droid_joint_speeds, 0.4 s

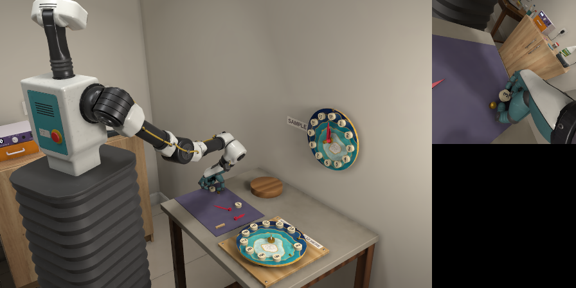R joints 41 8 41 40 -98 -115, 485 -217 800, 0 1 -100, -32 95 1, 22, tips 16 21 107, 17 73 108, 6 44 74, -10 40 66, -21 39 59. Torso joints 440. Base. Camera -828 -1084 1729, 77 49 -41, 53 -85 -4

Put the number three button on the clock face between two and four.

[0.02, 0.00, -0.04, -0.02, 0.00, 0.00, 0.86, 0.002, 0.009, 0.000, 0.003, -0.015, -0.001, 0.000, 0.000, 0.000, 0.000, 0.000, 0.000, 0.000, 0.000, 0.000, 0.000, 0.000, 0.000, 0.000]
